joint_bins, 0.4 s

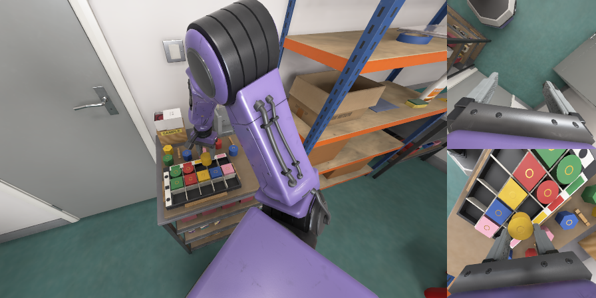R joints 153 -6 -21 116 33 -49 51, 438 -352 885, -1 -1 -100, 94 35 -1, 49. L joints 165 -14 -38 98 49 -94 -12, 429 402 1100, 0 0 -100, 0 100 0, 94. Torso joints 663. Base. Head -50 47. Camera 101 -61 1379, 44 -53 -73, -77 -64 0

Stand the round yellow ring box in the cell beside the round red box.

121 126 133 123 129 132 131 119 128 128 128 128 128 128 128 255 128 128 128 128 128 128
